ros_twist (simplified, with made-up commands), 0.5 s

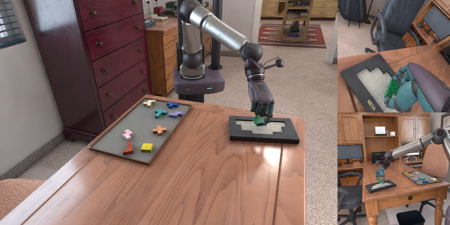R 649 201 60, -2 -2 -100, 99 14 -2, 32, tips 15 14 124, 15 77 125, 6 45 63, -10 43 56, -22 42 51. Camera 1424 -113 550, -87 -3 -50, 1 100 -6

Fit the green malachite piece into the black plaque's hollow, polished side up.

twist: {linear: {x: 0.016, y: 0.080, z: -0.030}, angular: {x: -0.01, y: 0.00, z: -0.42}}
gripper: {position: 0.017}
thumb: {thumb_x: 0.000, thumb_y: 0.000, thumb_z: 0.000}
index: {index_x: 0.000, index_y: 0.000, index_z: 0.000}
middle: {middle_x: 0.000, middle_y: 0.000, middle_z: 0.000}
ring: {ring_x: 0.000, ring_y: 0.000, ring_z: 0.000}
little: {little_x: 0.000, little_y: 0.000, little_z: 0.000}
